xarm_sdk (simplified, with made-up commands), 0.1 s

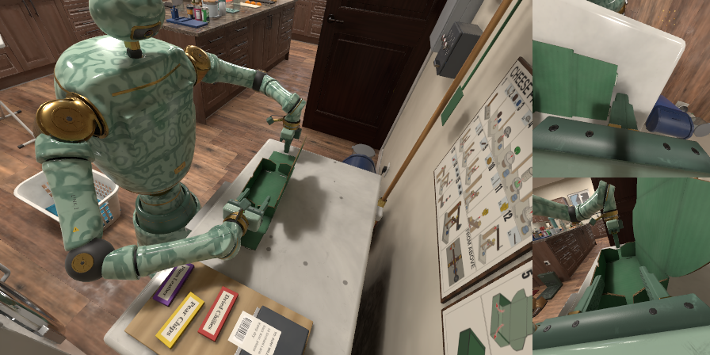R 486 -22 67, -2 99 -14, 100 2 1, 63. L 460 320 16, 0 1 -100, -8 100 1, 0. Base. Camera 696 -494 656, -26 67 -70, 90 42 7
right.set_servo_cartesian([485.8, -21.8, 66.8, 175.1, -81.8, 96.0])
right.set_gripper_position(487)
left.set_servo_cartesian([460.5, 319.9, 15.6, 179.5, -0.1, -175.7])
left.set_gripper_position(0)
base.move(0.0, 0.0, 0.0)

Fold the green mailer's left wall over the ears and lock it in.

right.set_servo_cartesian([486.5, -22.0, 60.6, 179.7, -81.4, 91.3])
left.set_servo_cartesian([461.3, 316.8, 7.2, 179.5, 0.0, -175.7])
left.set_gripper_position(3)
base.move(-0.1, 0.0, 0.0)
